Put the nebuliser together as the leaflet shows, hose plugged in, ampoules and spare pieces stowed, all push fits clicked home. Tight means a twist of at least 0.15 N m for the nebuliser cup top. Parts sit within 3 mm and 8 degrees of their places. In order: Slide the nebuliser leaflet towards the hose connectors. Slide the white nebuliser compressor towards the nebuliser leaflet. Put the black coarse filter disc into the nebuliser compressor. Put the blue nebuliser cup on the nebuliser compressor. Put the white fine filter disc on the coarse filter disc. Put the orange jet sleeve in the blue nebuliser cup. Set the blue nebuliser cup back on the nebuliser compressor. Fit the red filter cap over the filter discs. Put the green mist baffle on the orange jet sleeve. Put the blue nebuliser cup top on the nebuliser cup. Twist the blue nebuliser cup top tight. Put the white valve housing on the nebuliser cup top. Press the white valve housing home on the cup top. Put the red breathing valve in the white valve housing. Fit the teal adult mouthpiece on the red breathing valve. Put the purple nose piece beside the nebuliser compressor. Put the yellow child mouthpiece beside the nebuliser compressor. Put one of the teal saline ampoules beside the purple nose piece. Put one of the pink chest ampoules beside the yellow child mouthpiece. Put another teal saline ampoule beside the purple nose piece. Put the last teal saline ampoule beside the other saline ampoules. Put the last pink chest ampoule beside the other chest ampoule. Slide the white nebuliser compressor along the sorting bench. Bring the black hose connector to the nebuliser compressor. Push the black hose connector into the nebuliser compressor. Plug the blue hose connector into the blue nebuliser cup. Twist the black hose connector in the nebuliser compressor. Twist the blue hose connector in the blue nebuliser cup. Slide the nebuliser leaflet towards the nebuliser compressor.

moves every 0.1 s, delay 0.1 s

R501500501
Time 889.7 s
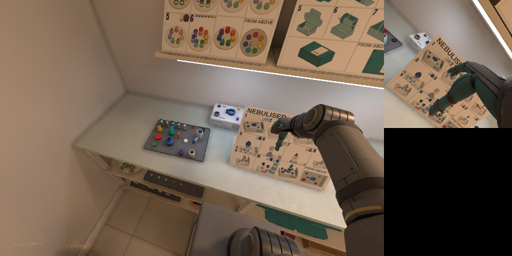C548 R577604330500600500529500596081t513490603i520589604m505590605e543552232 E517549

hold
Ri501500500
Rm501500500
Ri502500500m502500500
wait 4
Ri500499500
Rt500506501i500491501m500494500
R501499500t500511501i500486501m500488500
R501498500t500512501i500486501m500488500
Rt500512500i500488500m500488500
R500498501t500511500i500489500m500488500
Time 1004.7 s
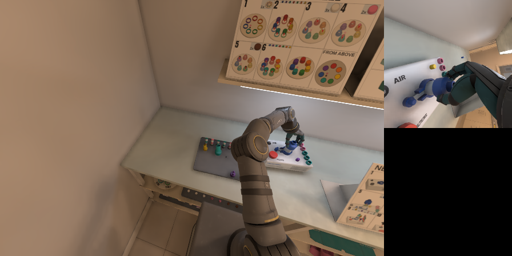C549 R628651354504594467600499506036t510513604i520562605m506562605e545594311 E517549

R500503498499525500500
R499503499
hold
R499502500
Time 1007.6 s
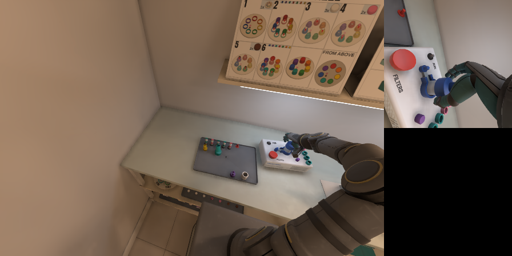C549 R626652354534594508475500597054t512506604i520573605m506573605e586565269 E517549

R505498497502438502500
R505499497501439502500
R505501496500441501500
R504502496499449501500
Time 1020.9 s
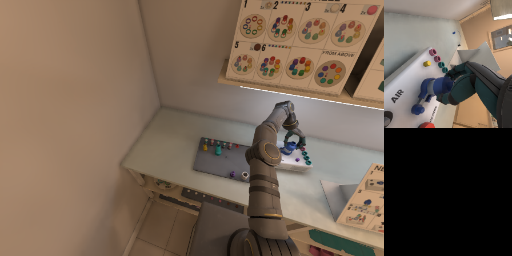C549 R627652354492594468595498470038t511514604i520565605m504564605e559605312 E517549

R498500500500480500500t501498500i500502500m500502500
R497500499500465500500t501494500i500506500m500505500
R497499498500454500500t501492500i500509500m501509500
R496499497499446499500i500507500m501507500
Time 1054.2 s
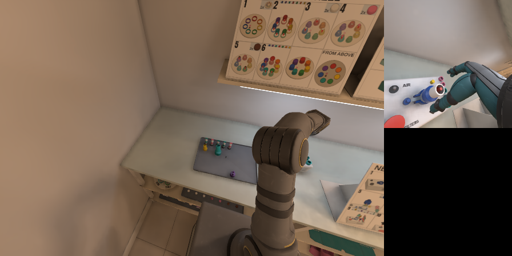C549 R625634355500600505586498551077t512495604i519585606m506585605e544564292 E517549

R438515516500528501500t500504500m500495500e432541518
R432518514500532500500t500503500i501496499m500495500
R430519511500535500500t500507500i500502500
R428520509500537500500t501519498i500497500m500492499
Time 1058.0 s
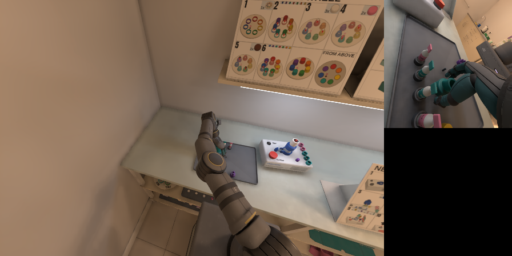C549 R541676359500600500555500416053t512507605i520572605m506572605e519613304 E517549

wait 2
Rt500505500i500495500m500495500
hold
Ri500495500m500495500
Rt500504500i500495500m500495500
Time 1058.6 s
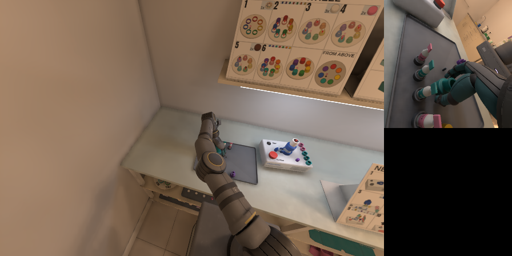C549 R541677359500600500555500416045t513510605i520568605m506568605e519613303 E517549

Rt500504500i500495500m500495500
Rt500504500i500495500m500495500
Rt500504500i500496500m500495500
Rt500504500i500496500m500495500
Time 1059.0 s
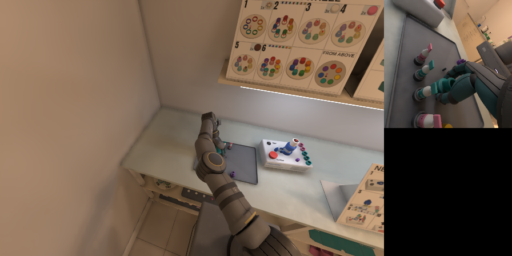C549 R541677359500600500555500416035t513515605i520562605m506562605e519613303 E517549

Rt500499500i500496500m500495500
Rt500506499i500498500m500497499
Rt502521495i499492498m499491497
Rt503535488i498486496m499486494
R501493500t504537486i498483495m499483493
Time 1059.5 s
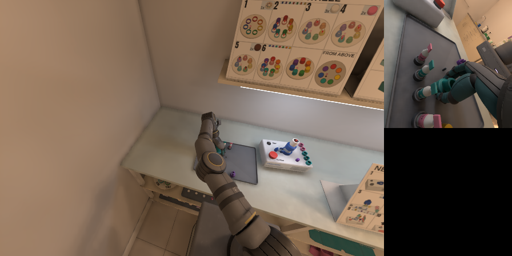C549 R541677359500600500555500416032t513515604i520560605m505560605e519613303 E517549

R502482500500499500500t504537485i498481494m500481492
R507467501501495500500t504536485e490485494
R514453501501489500500
R524444501501481499500
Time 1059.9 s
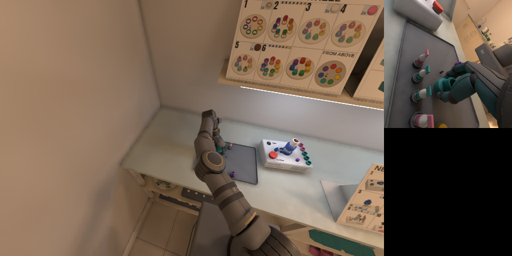C549 R541673359500600500556500417029t513518604i521560605m506560605e518611303 E517549

R534441501501473499500
R543443501501466498500
R549448499501462498500
R552454498500459498500e482472478
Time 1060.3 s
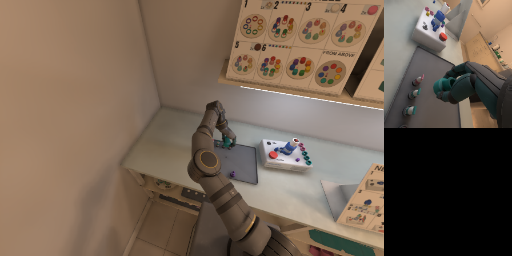C549 R549655362500600502577501437029t513518604i521560605m506560605e509602301 E517549

R554459496500458499500
R555465495500458499500
R555469494501458499500
R554473494501458499500
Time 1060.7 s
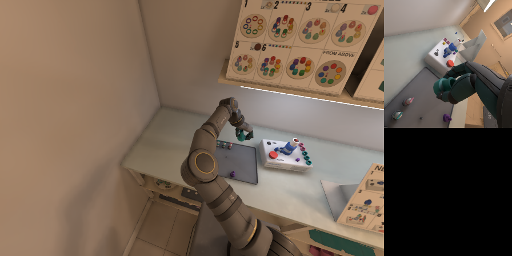C549 R565642361499600502597501476029t513518604i521560605m506560605e504592294 E517549

R554476494501458498500
R554479494500459498500
R554481493500459499500
R553484493500459499500
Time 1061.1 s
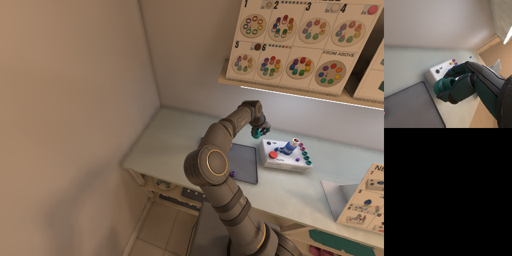C549 R581634359499600502598501521029t513518604i521560605m506560605e508579289 E517549

R553486493500458499500
R552488493500458499500
R550489493500458499500
R549489493501459499500e576472479
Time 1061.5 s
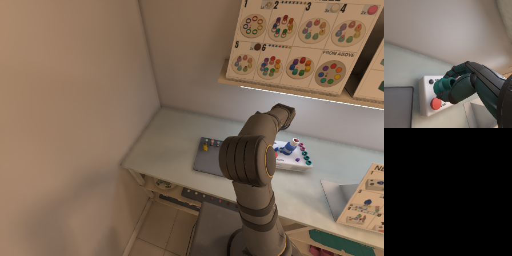C549 R597631357498600500579501562029t513518604i521560605m506560605e526562285 E517549

R548488493501459499500e568485485
R547488494502458499500e560496494
R546491495502458499500
R543494496502458499500
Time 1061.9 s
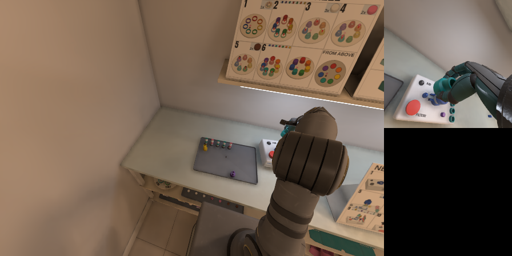C549 R612628355499600499545501589029t513518604i521560605m506560605e548555280 E517549

R540498496501459500500
R534502497501463500500
R528506497501468500500
R519511498501477500500
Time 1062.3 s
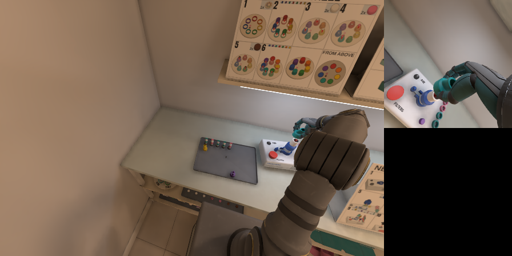C549 R624627354500600500503500600029t513518604i521560605m506560605e563560283 E517549

R511517499501486500500
R505517500
hold
R501506500
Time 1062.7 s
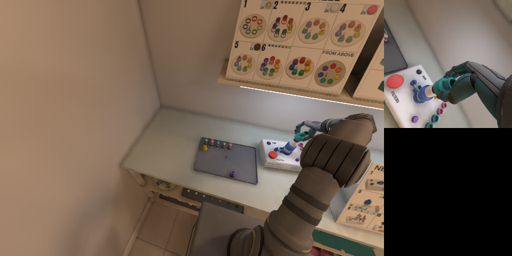C549 R628632353500600500487500599029t513518604i521560605m506560605e570565286 E517549

hold
hold
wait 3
R499501500
R498502501499501500500
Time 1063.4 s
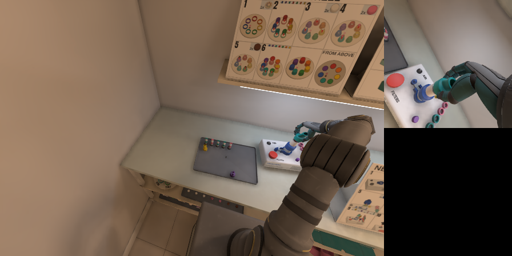C549 R628633353500600501487499599029t513518604i521560605m506560605e571566287 E517549

R498504501
R498504501
R499506501
R500506501
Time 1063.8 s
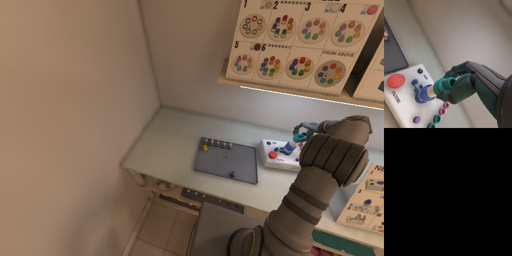C549 R627634354500600500488500599029t513518604i521560605m506560605e571566287 E517549

R500507501
R500508500
R500509500
R500510500
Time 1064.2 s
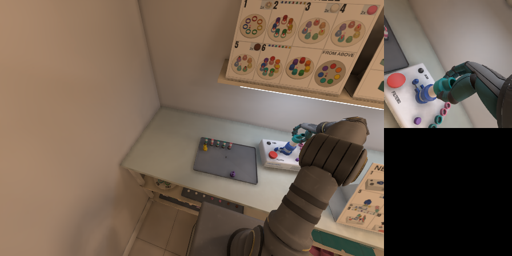C549 R627636354500600500488500599029t513518604i521560605m506560605e571566287 E517549

R500510500
R500510500
R500510500
R500511500
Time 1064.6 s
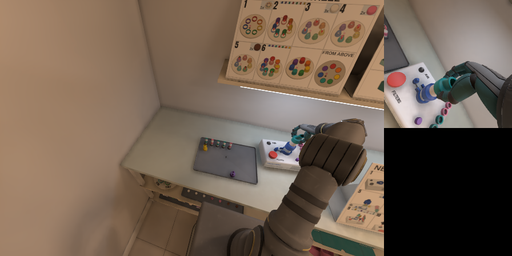C549 R627638354500600500488500599029t513518604i521560605m506560605e571567288 E517549

R500512500t505536485i497481494
R500512500
R500510500
hold
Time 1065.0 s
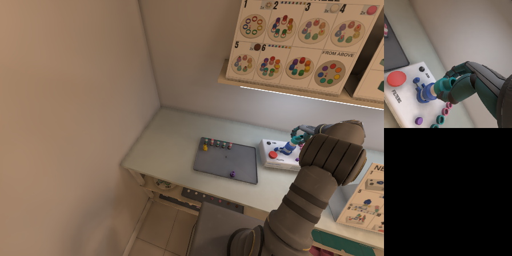C549 R627639354500600500488500599029t513518604i521559605m506560605e572567288 E517549

R500506500
R500503500
R500501501
R500499501
hold
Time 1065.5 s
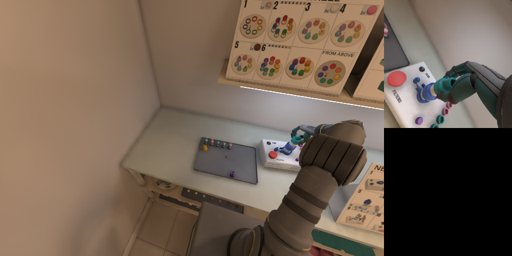C549 R627639354500600500488500599029t513518604i521559605m506560605e572567288 E517549

R500500500499500500500
hold
hold
hold
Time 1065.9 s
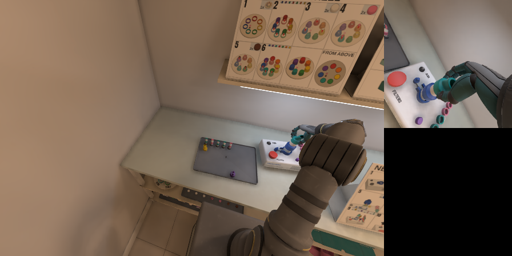C549 R627639354500600500488500599029t513518604i521559605m506559605e571567288 E517549

R500500500t501520495i498491498m499490497
R500499500t499500500i500499500m500499500
Rt500499500i500501500m500501500
R500496500t500499500i500502500m500502500
R500487500t501499500i500502500m500502500
R500474500t501498500i500503500m500502500
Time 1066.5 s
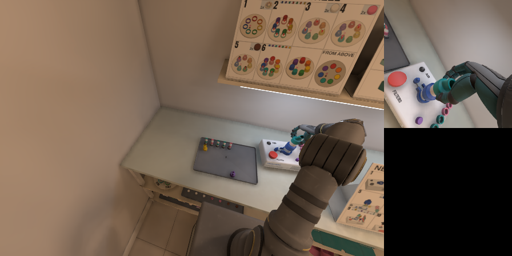C549 R627638354500600499488501599033t513515605i521561605m506561605e571567288 E517549

R499462499t500492499i500508500m500508500
R495457497500498500500i499509500m500509500
R482464491500492500500t500495500i499506500m500506500
R467475486500485500500t500498500e482482485
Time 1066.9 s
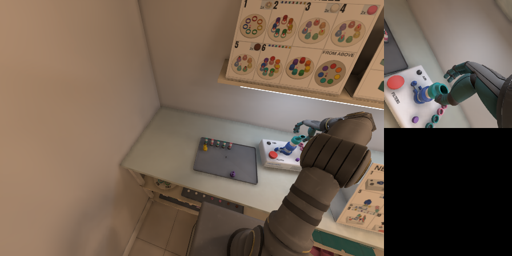C549 R627629354500600499488501599046t513509604i521568605m506568605e570564286 E517549

R450487483500477501500
R438496484500472501500t500501500
R432505486500469501500
R429512489500468500500
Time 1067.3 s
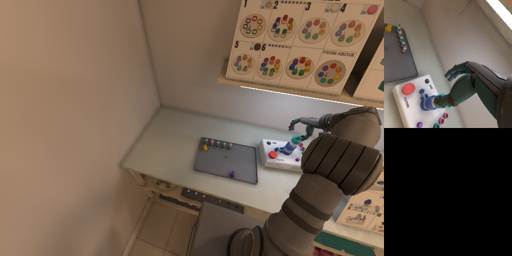C549 R614623349500600500468500595050t513507604i520570605m506570605e564558280 E517549

R429519491500469500500
R430525491500470500500
R433531490500473501500
R437536488500475501500
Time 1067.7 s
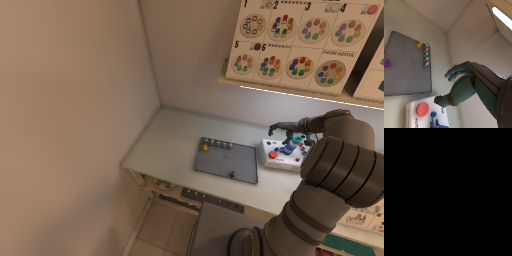C549 R595626346501600500442500582049t513508604i520570605m506570605e558554275 E517549

R441540485500477501500
R444544482500480500500
R448547479499483500500
R453550476499485500500
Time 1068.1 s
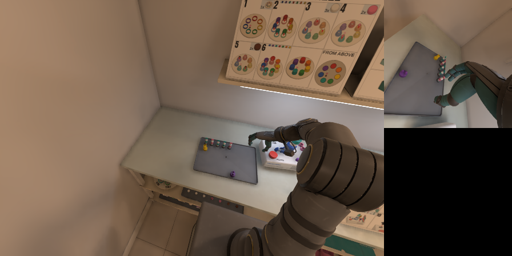C549 R575638343500600501422500563049t513508604i520570605m506570605e555553274 E517549

R458551473499488501500
R464551471500491501500
R472547472500494501500
R479541475500496500500e499507514
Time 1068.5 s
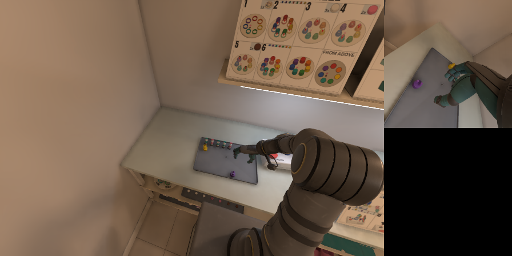C549 R559655334500600500413500549049t513508604i520570605m506570605e554554276 E517549

R487534483
R493528490
R498518496
hold
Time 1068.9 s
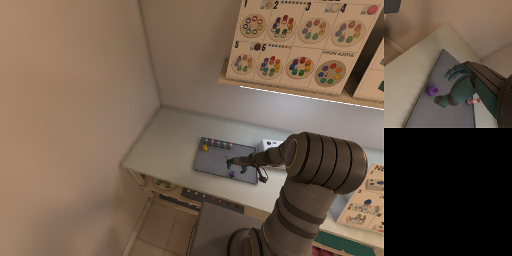C549 R553667328500600500411500546049t513508604i520570605m506570605e554556281 E517549

R501503500
hold
hold
hold
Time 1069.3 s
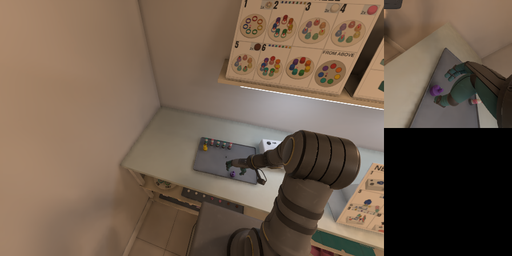C549 R553670328500600500411500546049t513508604i520570605m506570605e555557282 E517549

hold
R500503501t500506500i500495500m500495500
R500507502
R500513502i500495500m500495500
R501517501t500505500
R501518500t501517497i499492499m499492498
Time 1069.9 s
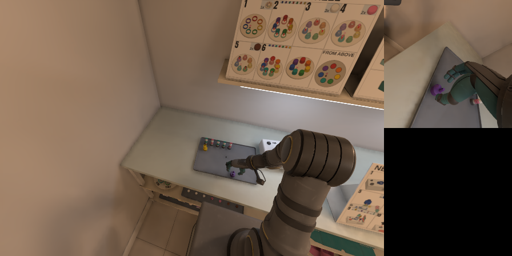C549 R553672328500600500411500546039t513514604i520565605m506565605e555558284 E517549

R500517500t500502500i500498500m500498500
R500515500t500497500i500501500m500501500
R500512500
R501508500i500502500
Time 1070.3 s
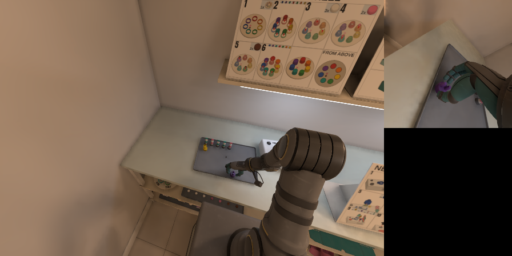C549 R553677328500600500411500546030t513519604i520562605m506562605e557562288 E517549

hold
hold
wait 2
Rt500505500i500496500m500495500
hold
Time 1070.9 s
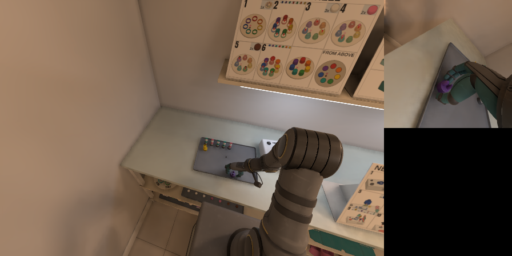C549 R553679328500600500411500546037t513515604i520564605m506564605e558563289 E517549

Ri500496500m500495500
Rt500503500i500496500m500495500
Rt500503500i500496500m500495500
Ri500496500m500495500
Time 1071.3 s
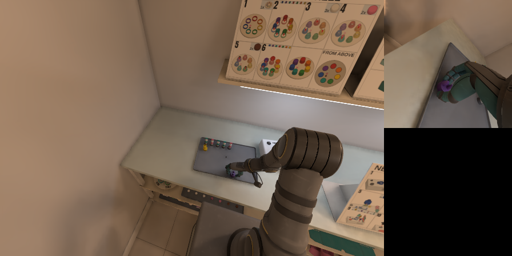C549 R553679328500600500411500546027t513520604i520560605m506558605e558563289 E517549

Rt499503500i500496500m500495500
Rt499498500i500496500m499500500
Ri500496500m500501500
Ri500495500
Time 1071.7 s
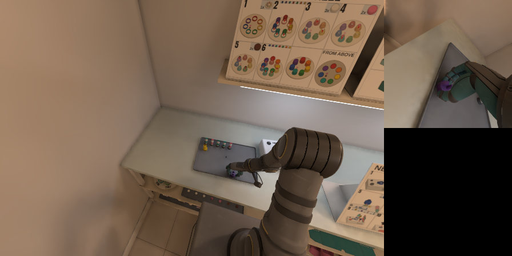C549 R553679328500600500411500546022t513520604i520555605m505555606e558563289 E517549

Rt501504500i500499500m500497500
Rt501510498i500499499m500495498
Rt501509499m500496499
hold
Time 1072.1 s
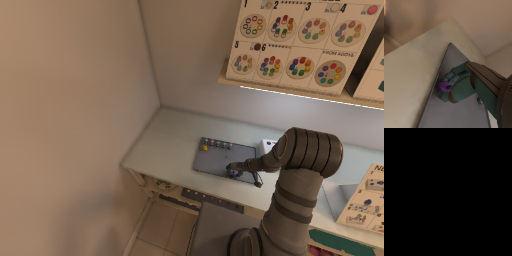C549 R553679328500600500411500546022t512519604i520553606m505555606e558563289 E517549

R501493500t501507499i499497499m500496499
R502482500t501508498i499496499m500495498
R508469498500502500500
R520457496500504500500t500509498i499494499m500494498
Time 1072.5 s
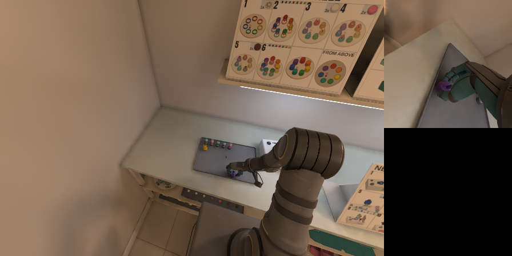C549 R553678328500600500411500546020t513522604i520554605m506554605e557562288 E517549

R534454493500508500500
R549456491500513500500
R559463489500517500500t501512497m499494498
R567470489500521501500t501513497i499494498
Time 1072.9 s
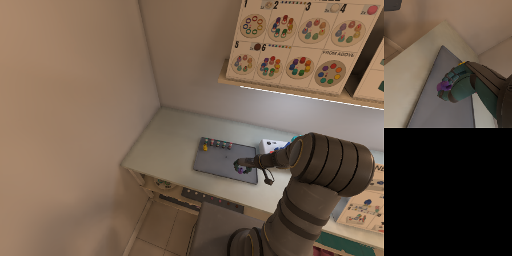C549 R561664326500600501415500552019t513521604i520553605m506553605e556555278 E517549

R571476490499524501500t501514496m499493497
R573479492499527501500
R574482494499529500500t501512497m500494498
R574484496499531500500t501510497i499495498m500495498
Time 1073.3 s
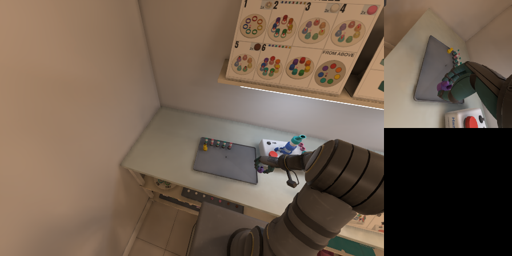C549 R580656324500600501427499568019t513522604i520553605m505553605e560553273 E517549

R574486500499533500500t501509498i499495499e514508507
R574488505500535500500e515510511
R574490511500537500500t501511498
R572492518500539500500t501512497i499494498m500494498
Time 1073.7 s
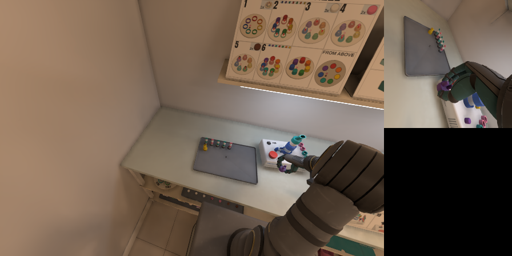C549 R603651323499600500454500589019t513521604i520553605m505553605e565555275 E517549

R567496526500540500500t501514497
R560500535500539499500
R548506539501534498500i499494498
R534512539501526498500
